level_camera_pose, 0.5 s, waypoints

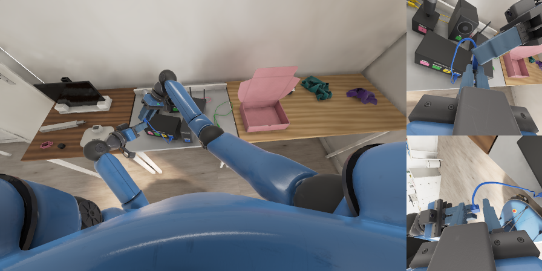R -289 540 408, -61 68 -40, 41 70 58, 34. L -295 554 369, 38 48 79, 88 -44 -16, 9. Base. Camera 860, 0 87 49, 100 0 0
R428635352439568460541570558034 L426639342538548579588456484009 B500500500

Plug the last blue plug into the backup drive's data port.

R428635352439568460541570558000 L426639342538548579588456484029
